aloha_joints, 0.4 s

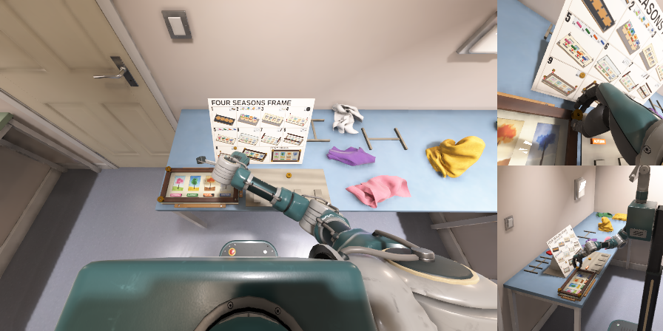R joints 24 11 -63 100 -11 -94 79, 454 54 836, 1 1 -100, 95 -33 1, 20, tips 15 29 125, 24 64 125, 6 65 125, -10 40 66, -21 39 59. Torso joints 793. Base. Head 0 62. Camera 117 -1 1496, 47 0 -88, 0 -100 0
[0.412, 0.188, -1.092, 1.743, -0.196, -1.647, 1.383, 0.21, 0.015, 0.029, 0.125, 0.024, 0.064, 0.125, 0.006, 0.065, 0.125, -0.010, 0.040, 0.066, -0.021, 0.039, 0.059, 0.793, 0.000, 0.000, 0.000, 0.001, 1.081]

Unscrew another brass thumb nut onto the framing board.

[0.468, 0.329, -1.149, 1.822, -0.028, -1.414, 1.136, 0.02, 0.016, 0.044, 0.120, 0.023, 0.058, 0.123, 0.006, 0.058, 0.123, -0.010, 0.040, 0.063, -0.021, 0.039, 0.057, 0.793, 0.000, 0.000, 0.000, 0.000, 1.081]
